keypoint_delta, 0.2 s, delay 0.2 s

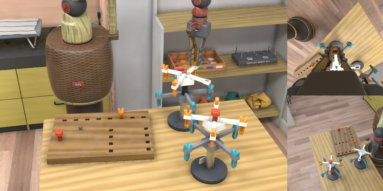R 228 787 1517, -1 100 -3, 85 -1 -53, 13. Camera 1059, 0 54 84, 100 0 0

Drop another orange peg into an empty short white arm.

R500500500489500507511499493
